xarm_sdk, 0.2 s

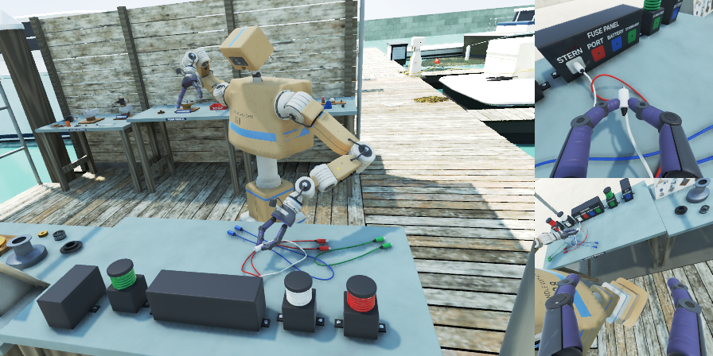R 220 -281 1283, 42 54 -73, 46 -82 -34, 126, tips 0 -74 146, 0 74 147. L 396 477 933, 82 -3 -57, -3 -100 0, 8, tips 0 13 145, 0 -12 146. Base. Camera 878 1206 1562, -53 -74 -41, -78 61 -8
right.set_servo_cartesian([220.5, -281.1, 1283.3, -155.2, -36.3, 14.0])
right.set_gripper_position(850)
right.move_thumb(0.0, -74.4, 146.1)
right.move_index(0.0, 73.6, 146.7)
left.set_servo_cartesian([396.5, 477.2, 932.7, -179.5, -55.1, -2.4])
left.set_gripper_position(53)
left.move_thumb(0.0, 12.8, 145.2)
left.move_index(0.0, -11.8, 145.7)
base.move(0.0, 0.0, 0.0)

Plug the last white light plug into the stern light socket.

left.set_servo_cartesian([385.1, 543.9, 931.5, -179.6, -55.1, 14.2])
left.set_gripper_position(0)
left.move_thumb(0.0, -21.6, 122.5)
left.move_index(0.0, 35.3, 107.8)
base.move(-0.1, 0.0, 0.0)
